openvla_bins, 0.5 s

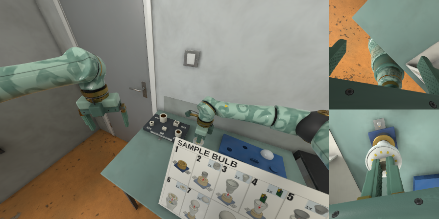R 180 158 575, 0 80 61, 46 -54 71, 8. L -203 57 408, 0 80 60, 99 -9 11, 110. Base. Camera 590, 0 -80 -60

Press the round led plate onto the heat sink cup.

128 124 125 128 128 128 0 128 128 128 128 128 128 255 128 128 128
